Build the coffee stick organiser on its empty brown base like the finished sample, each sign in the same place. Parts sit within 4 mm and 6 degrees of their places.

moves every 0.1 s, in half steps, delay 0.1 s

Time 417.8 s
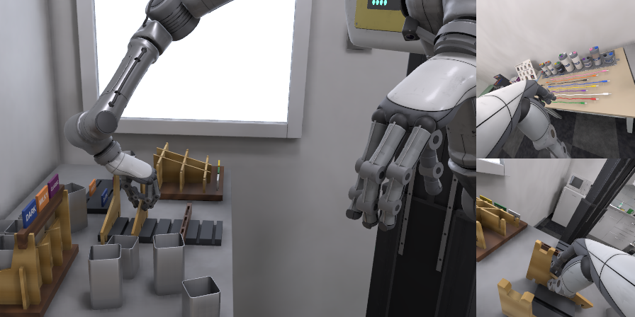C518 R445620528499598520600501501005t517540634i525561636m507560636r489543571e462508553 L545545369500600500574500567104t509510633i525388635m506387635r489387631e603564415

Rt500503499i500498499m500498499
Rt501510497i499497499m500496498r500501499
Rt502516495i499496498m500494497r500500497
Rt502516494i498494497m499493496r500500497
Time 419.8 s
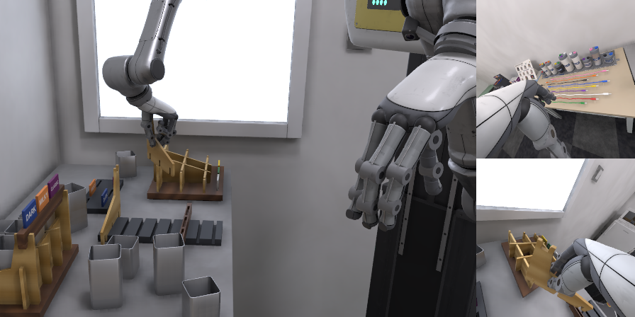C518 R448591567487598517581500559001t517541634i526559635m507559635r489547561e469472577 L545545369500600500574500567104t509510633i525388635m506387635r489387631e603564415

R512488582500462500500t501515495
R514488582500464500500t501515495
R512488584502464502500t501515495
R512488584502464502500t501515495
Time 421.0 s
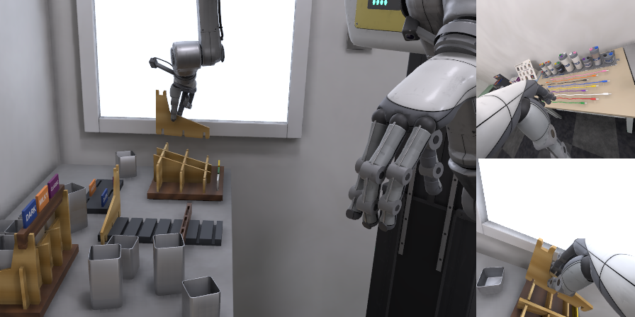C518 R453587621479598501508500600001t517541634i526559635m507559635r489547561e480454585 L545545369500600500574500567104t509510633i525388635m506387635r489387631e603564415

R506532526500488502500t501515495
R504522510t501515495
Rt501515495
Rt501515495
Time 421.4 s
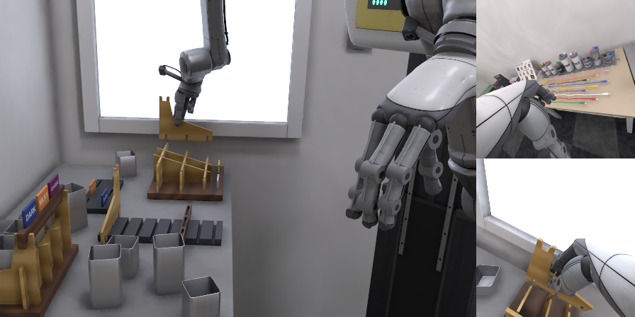C518 R454593628479598499497501600001t517541634i526559635m507559635r489547561e483461588 L545545369500600500574500567104t509510633i525388635m506387635r489387631e603564415

Rt501515495
Rt501515495
Rt501515495
R502500502t501515495
R502504504500496498500t501515495
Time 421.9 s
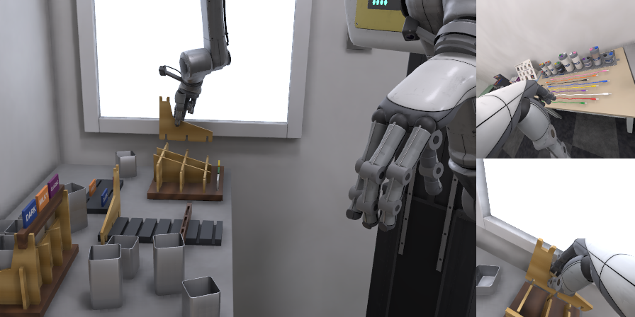C518 R454593628479598499497500600001t517541634i526559635m507559635r489547561e483461589 L545545369500600500574500567104t509510633i525388635m506387635r489387631e603564415

R502510504t501515495
R502516502t501515495
R502520500t501515495
R502520500t501515495m499493497
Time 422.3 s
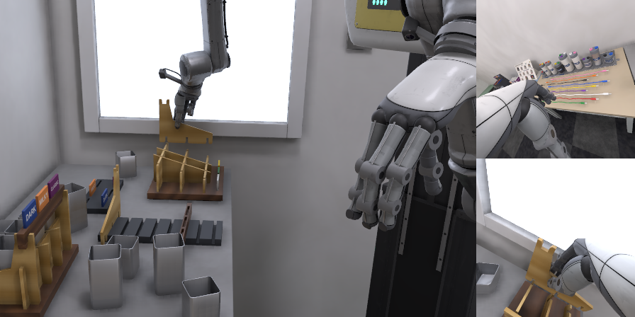C518 R454596629480598498495501600001t517541634i526559635m507559635r489547561e483463589 L545545369500600500574500567104t509510633i525388635m506387635r489387631e603564415

R504520498t501515495
R504522500t501515495
R504524500t501515495
R504528498t501515495
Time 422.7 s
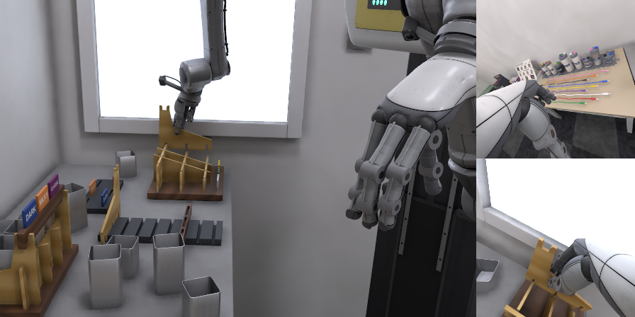C518 R454601629480598499495501600001t517542634i526559636m506559636r489547561e484469590 L545545369500600500574500567104t509510633i525388635m506387635r489387631e603564415

R502528500t501515495
R502530500t501514495m500492496
R502530500t501514495
R504532500t501515495
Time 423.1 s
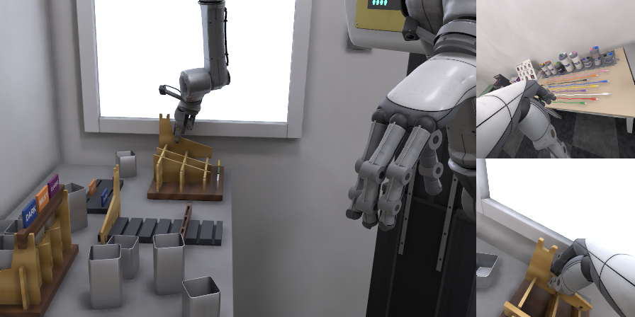C518 R454608629480598498495501600001t517542634i526559636m507559636r489547561e485476590 L545545369500600500574500567104t509510633i525388635m506387635r489387631e603564415

R504528500t501515495
R502522500t501515495
R502516498t501515495
R502510498t501515495
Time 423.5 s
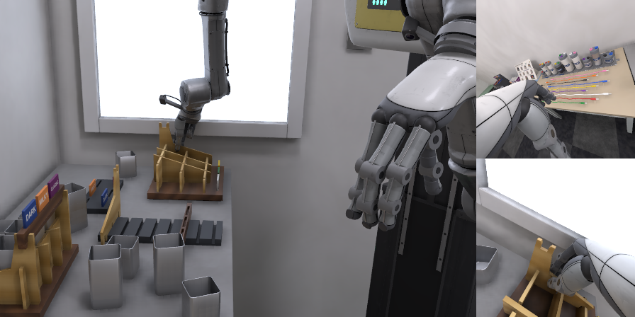C518 R454615629480598498495501600001t517541635i526559635m507559636r489547561e486482590 L545545369500600500574500567104t509510633i525388635m506387635r489387631e603564415

R502504500t501515495
Rt501515495m499493497
Rt501515495
Rt501515495
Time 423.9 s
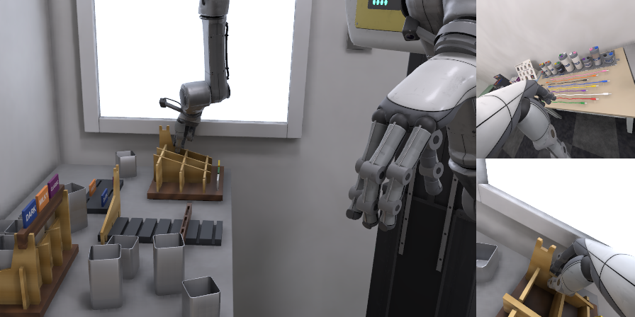C518 R454616629480598499495501600001t517541635i526559635m507559636r489547561e486484590 L545545369500600500574500567104t509510633i525388635m506387635r489387631e603564415

Rt501515495
R502500500t501513496i498493498m500494497
Rt500505498i499497499m500497499
Rt500499500i500501500m500501500
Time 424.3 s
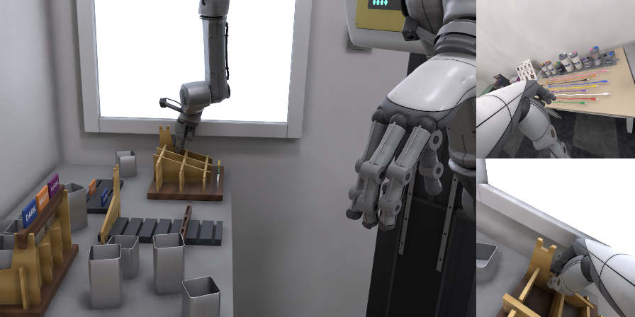C518 R454616629480598499495500600001t517541635i526559636m507559636r489547561e486484590 L545545369500600500574500567104t509510633i525388635m506387635r489387631e603564415

hold
Ri500501500m500501500
Rt500500499i500501500m500501500
Rt500498500i500503500m500503500
Rt499494500i500506500m500506500r500499502
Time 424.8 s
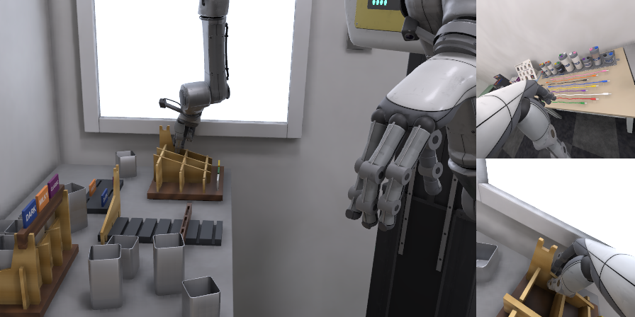C518 R454617629480598499495501600005t517539635i526561636m507560636r489547561e486484590 L545545369500600500574500567104t509510633i525388635m506387635r489387631e603564415

Rt499495500r500498505
Rt500497500i500503500r500499506
Rr500499506
Rr500499505
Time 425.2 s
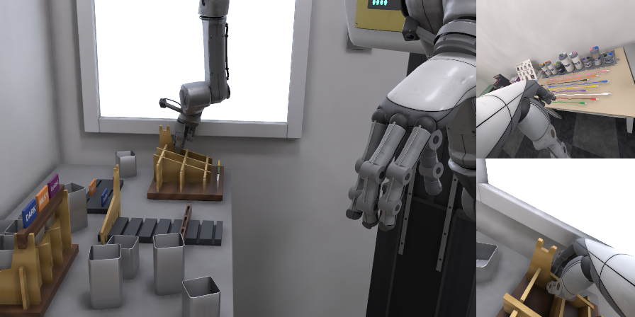C518 R454617629480598499495501600016t516534634i526566636m507566636r489545565e486484590 L545545369500600500574500567104t509510633i525388635m506387635r489387631e603564415

R502496500t500501500m500500499r500499504
R502484500
R504470500
R504450498
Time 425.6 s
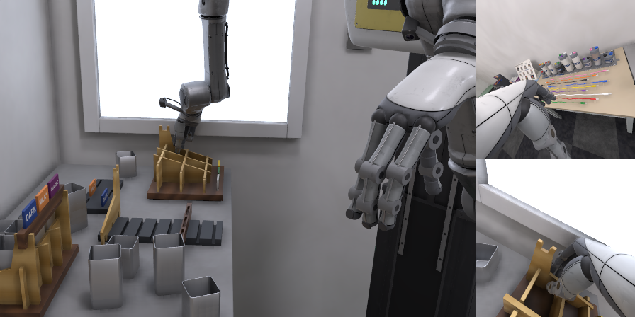C518 R454615629480598499495500600015t516535635i526566636m507566635r489544571e486483590 L545545369500600500574500567104t509510633i525388635m506387635r489387631e603564415

R502432498
R502412498
R502400496
R496406476500510500500
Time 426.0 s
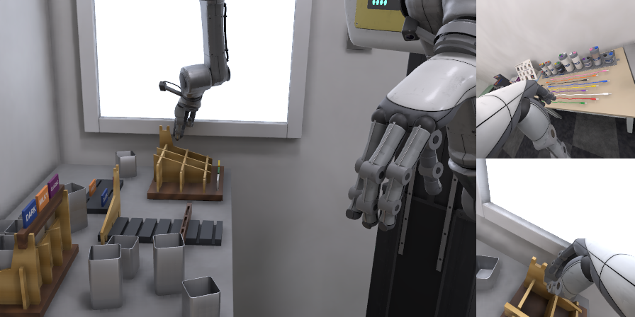C518 R454601628480598499495500600015t516535634i526566636m507566635r489544571e484469590 L545545369500600500574500567104t509510633i525388635m506387635r489387631e603564415

R488422452500522500500
R482450434500530500500
R480480424498534500500
R480496420498536498500
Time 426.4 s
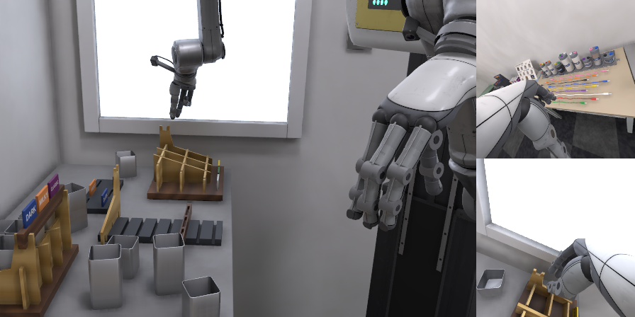C518 R451585619479598502509500600015t516535634i526566636m507566635r489544571e480452584 L545545369500600500574500567104t509510633i525388635m506387635r489387631e603564415

R480500420500536498500
R482502420500538500500
R480502418500538500500
R480502418500536500500
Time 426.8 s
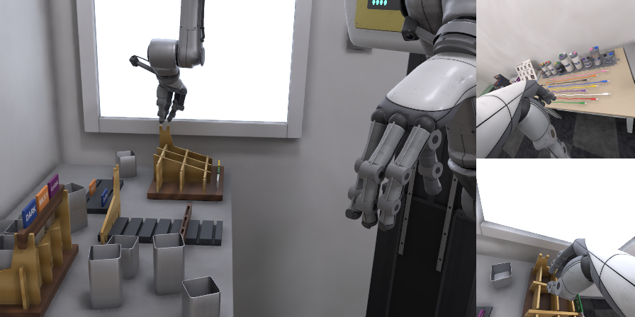C518 R447584603481598507537501593015t516535634i526566636m507566635r489544571e477454582 L545545369500600500574500567104t509510633i525388635m506387635r489387631e603564415

R480502418500536500500
R478502418500536500500
R478502420500536498500
R480502420500536498500
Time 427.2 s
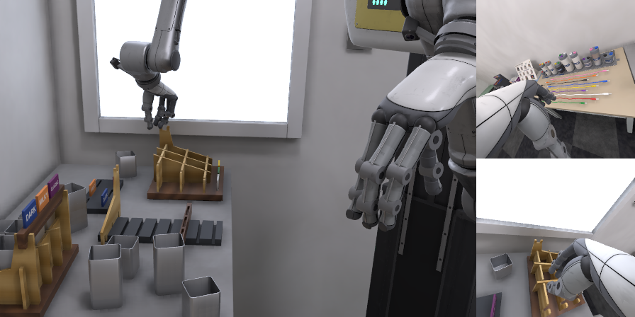C518 R442585585483598512561501579015t516535634i526566636m507566635r489544571e473461580 L545545369500600500574500567104t509510633i525388635m506387635r489387631e603564415

R480500420500536500500
R480500420500536500500
R478502420500534500500
R478502422500534500500
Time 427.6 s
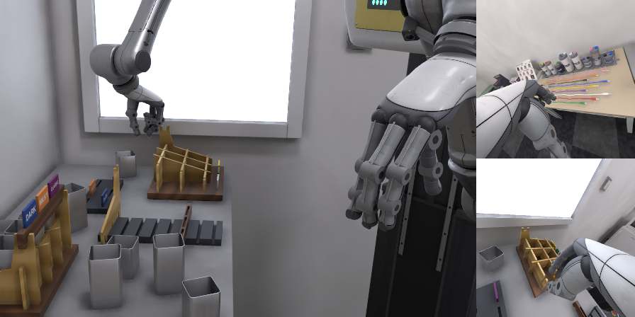C518 R438586567488598516580500559015t516535634i526566636m507566635r489544571e468470575 L545545369500600500574500567104t509510633i525388635m506387635r489387631e603564415

R480500422500536502500
R480500422500536502500
R480500422500536500500e474536458
R480502422500536500500
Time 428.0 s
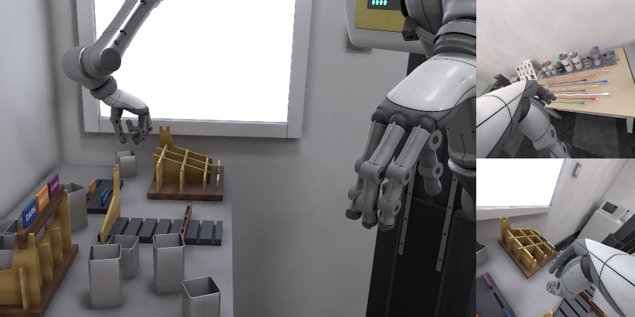C518 R433586550492598519593501536015t516535634i526566636m507566635r489544571e463479568 L545545369500600500574500567104t509510633i525388635m506387635r489387631e603564415

R478508422500534500500
R482530430500532500500
R484556440500528502500
R490576462500518502500
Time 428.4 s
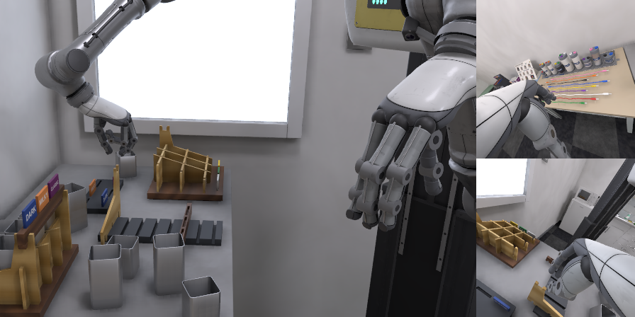C518 R428590533498598521600500509015t516535634i526566636m507566635r489544571e458488558 L545545369500600500574500567104t509510633i525388635m506387635r489387631e604564416

R498584484498508502500
R502572498
R504554502
R504530502
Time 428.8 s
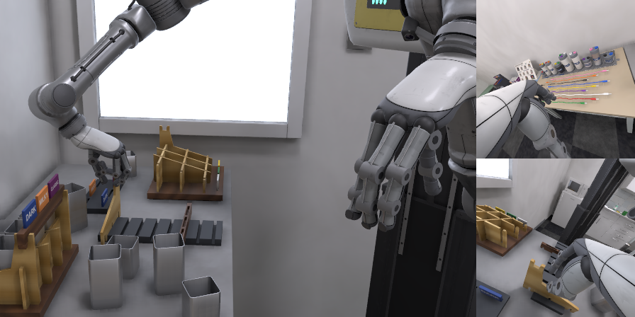C518 R426607527500598520600500500015t516535634i526566636m507566635r489544571e458503548 L545545369500600500574500567104t509510633i525388635m506387635r489387631e604564416

hold
R504498500
hold
hold
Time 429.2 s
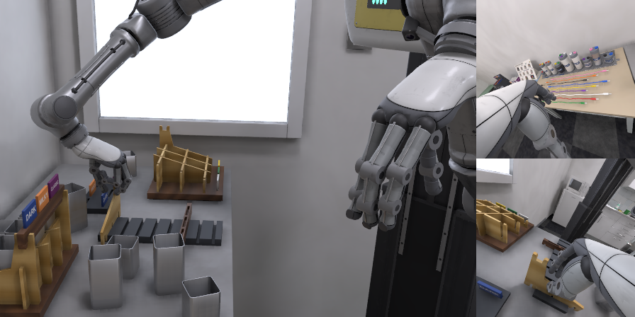C518 R427611528499598521600500501015t516535634i526566636m507566635r489544571e458506546 L545545369500600500574500567104t509510633i525388635m506387635r489387631e604564416

R502512500
R504530500
R504538500
R502534500t500502500i500498500e500526468
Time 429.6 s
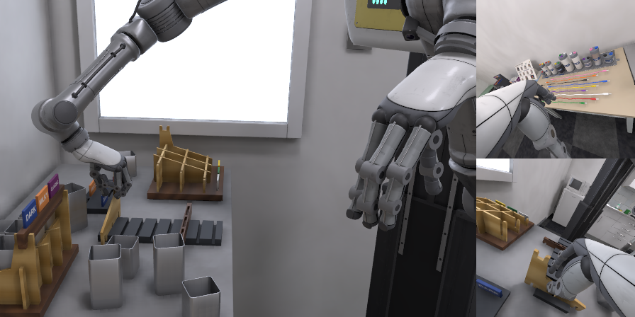C518 R427614528499598520600500501015t516535634i526566636m507566635r489544571e459509544 L545545369500600500574500567104t509510633i525388635m506387635r489387631e604564416

R502522500t501505500i500495500m500496500
R502510500t501505500i500494500
Rt501505500i500494500m500495500
R504498500t501505500i500494500m500495500
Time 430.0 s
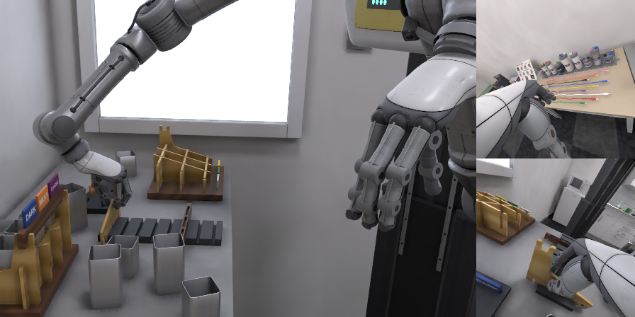C518 R427620528500598521600500501007t517539635i526562636m507563635r489544571e459513540 L545545369500600500574500567104t509510633i525388635m506387635r489387631e603564415

Rt500500499i500498499m500495500
Rt500502499i499497499m500499500
Rt501508498i499495499m500499499
Rt502514496i499494498m499497498r500500497
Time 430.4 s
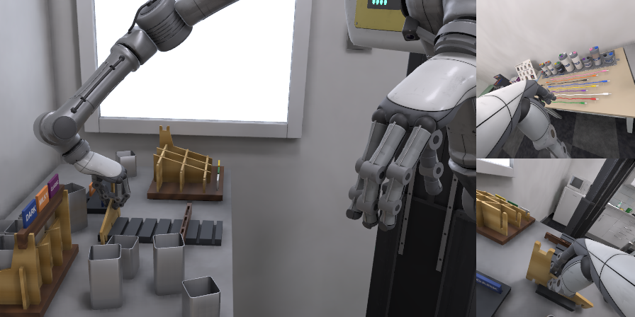C518 R427620528499598520600501501004t517539635i526559636m507559636r489544571e459513540 L545545369500600500574500567104t509510633i525388635m506387635r489387631e603564415

Rt502517495i498491497m499494497
Rt502516495r500500497
R504488500t501515495r500500497
R504476500t501515495i498490496r500500497
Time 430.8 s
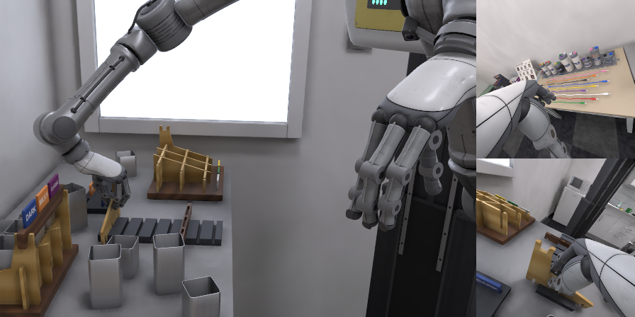C518 R427620528499598520600501501001t517542635i526559636m506560635r489544568e459513540 L545545369500600500574500567104t509510633i525388635m506387635r489387631e603564415

R504458504500496500500t501515495r500500497
R508440510500490500500t501515495r500501497
R516434522500482500500t501515495i497491497r500501497
R524438534500472500500t501515495r500501497
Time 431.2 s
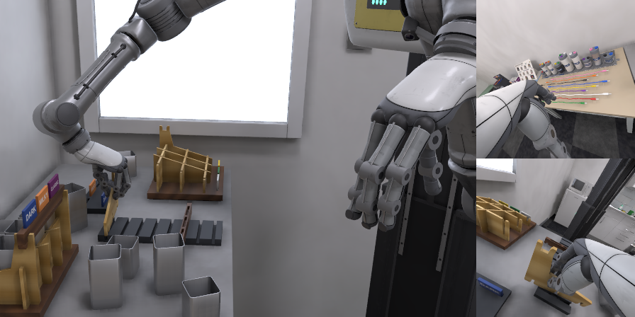C518 R427612529498598521600501505001t517542635i527558636m506560635r489544564e458506546 L545545369500600500574500567104t509510633i525388635m506387635r489387631e603564415

R528452538500466498500t501515495
R526468540502464498500t501515494r500501498
R526478540502464500500t501515494
R526484540500464500500t501515494r500501499
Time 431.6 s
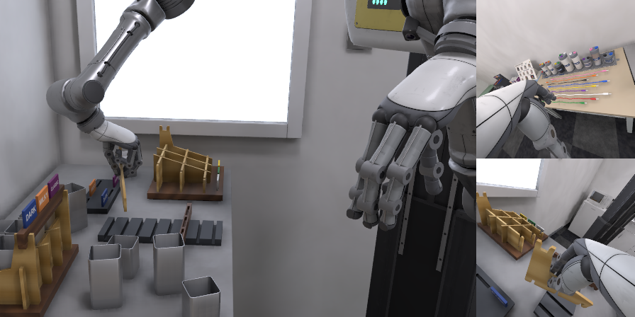C518 R432602537493598520596501529001t517542635i526559636m506560635r489545561e459495557 L546545369500600500574500567104t509510633i525388635m506387635r489387631e603564415

R526486540500464498500t501515495
R526484540500466498500t501515495
R528484540500466500500t501515495
R528486540500464500500t501515495
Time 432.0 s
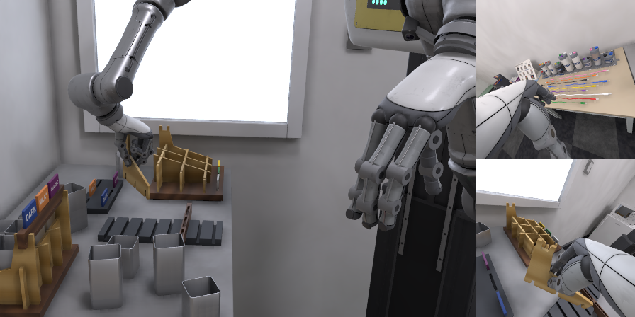C518 R437599546489598517584500554001t517542634i526559636m506560635r489546560e462488565 L545545369500600500574500567104t509510633i525388635m506387635r489387631e603564415

R528486542502464500500t501515495
R526486540500466500500t501515495
R526486540500466500500t501515495
R526484540500464500500t501515495
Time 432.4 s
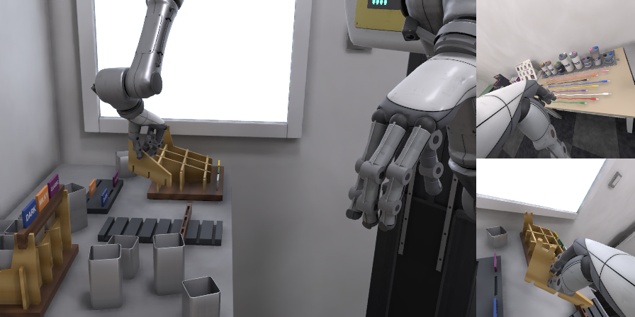C518 R442596554484598514567500575001t517542634i526559636m506560635r489546560e465481571 L545545369500600500574500567104t509510633i525388635m506387635r489387631e603564415

R526484540500464500500t501515495
R528486540500464500500t500515495
R528486540500466502500t500515495
R526484542500466502500t500515495
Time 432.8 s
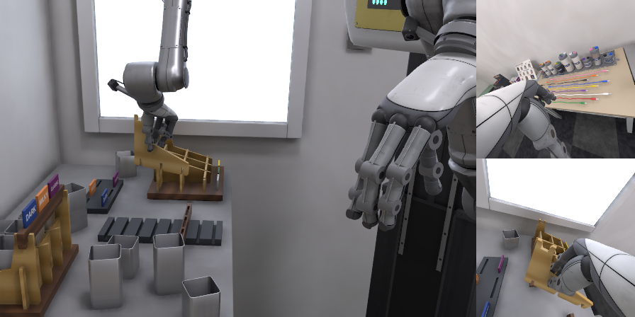C518 R447594563482598509543500590001t517542635i526559636m506560635r489546560e469473577 L545545369500600500574500567104t509510633i525388635m506387635r489387631e603564415

R526486542500464500500t500515495
R526486540500464500500t500515495
R524488538500466500500t500515495
R522490536500470500500t500515495
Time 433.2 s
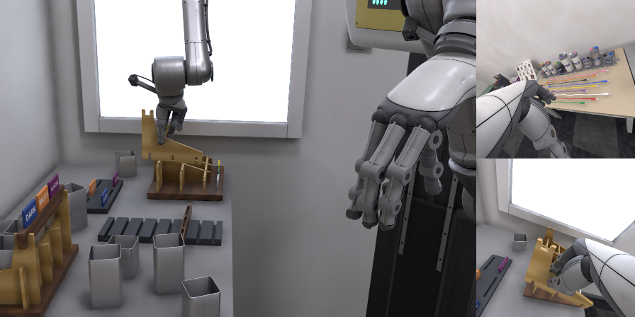C518 R452591572480598504517500599001t517542635i526559636m506560635r489546560e474466581 L545545369500600500574500567104t509510633i525388635m506387635r489387631e603564415

R520502528500476500500t500515495
R514516518500484502500t500515495
R508516510500492502500t500515495
Rt500515495
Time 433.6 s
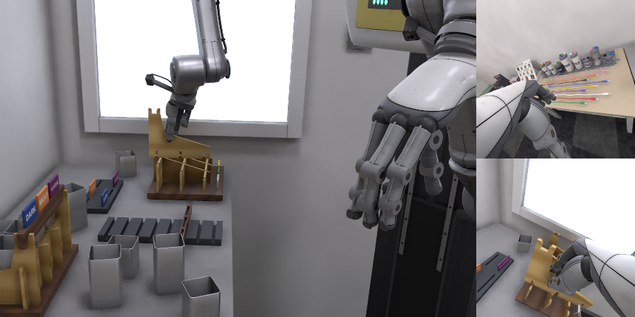C518 R456592578479598500499500600001t517542635i526559636m506560635r489546560e476464583 L545545369500600500574500567104t509510633i525388635m506387635r489387631e603564415

R502498500500500500500t500515495
Rt500515495
Rt500515495
R504502500502504500500t500515495
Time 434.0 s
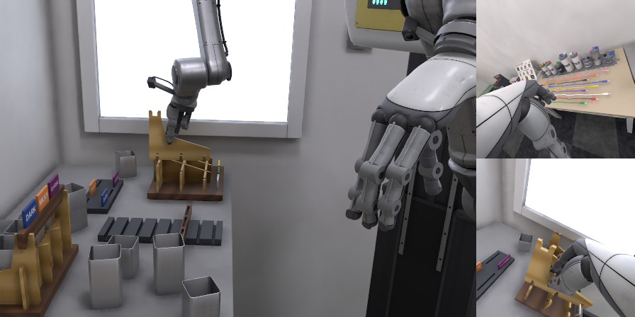C518 R456593579479598500497500600001t517542635i526559636m506560635r489546560e476465583 L545545369500600500574500567104t509510633i525388635m506387635r489387631e603564415

R504506500506508498500t500515495
R502512500504508498500t500514495
R502518500502504500500t499514495
R502520500t499514495
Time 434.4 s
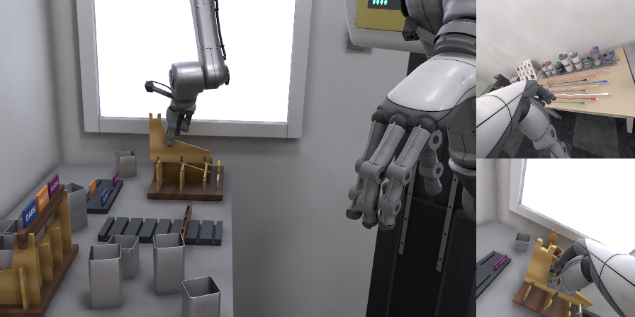C518 R456595579480598503502497600001t517542635i526559636m506560635r489546560e476467583 L545545369500600500574500567104t509510633i525388635m506387635r489387631e603564415

R504520500t499514495
R504520500t499515495
R502524500t499514495
R502526498t499514495
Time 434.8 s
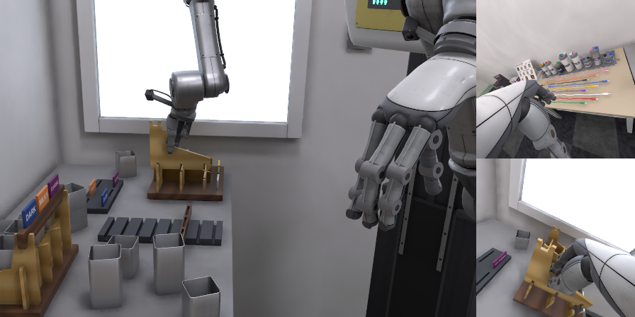C518 R456601579480598503502497600001t517542635i526559636m506560635r489546560e476473583 L545545369500600500574500567104t509510633i525388635m506387635r489387631e603564415

R502528498t499514495
R502530500t499514495
R504530500t499514495
R504530500t499514495
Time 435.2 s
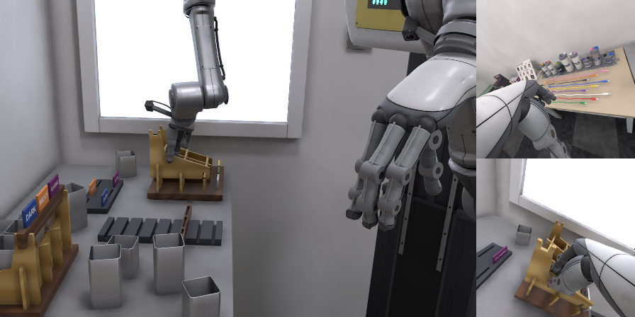C518 R456608579480598503502497600001t517542635i526559636m506560635r489546560e476480582 L545545369500600500574500567104t509510633i525388635m506387635r489387631e603564415

R504530500t499514495i498490496
R502526500t499514495
R502520500t499515495e496520492
R502514500t499515495
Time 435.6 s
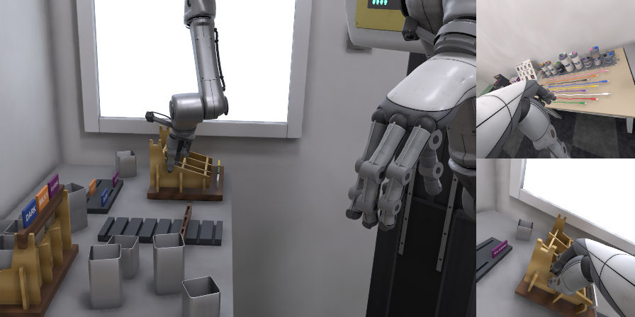C518 R456614579480598503502497600001t517541635i527558636m506560635r489546560e476486582 L545545369500600500574500567104t509510633i525388635m506387635r489387631e603564415

R502508500t499515495m500494497
R502502500t499515495
Rt499515495
Rt499515495
Rt499515495i497491496
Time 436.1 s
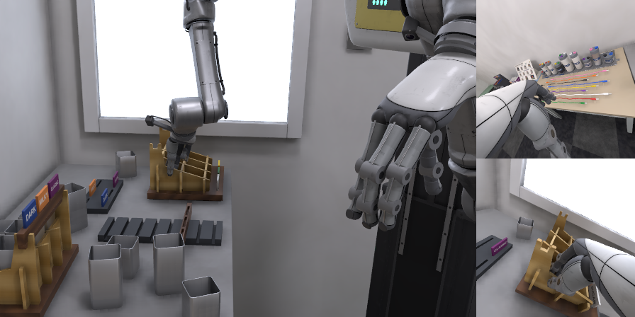C518 R456616579480598503502497600001t517541635i527558636m507560635r489546560e476488581 L545545369500600500574500567104t509510633i525388635m506387635r489387631e603564415

Rt499513496i497492497m500495498
Rt499505498i499497499m500498499
Rt500499500i501500500m499500500
Ri501500500m500501500
Ri500501500
Rt500499500m500501500
Rt500498500i499502500m500502500
Rt499494499i499507499m500506499r500499502
Rt499496500m500505500r500499506
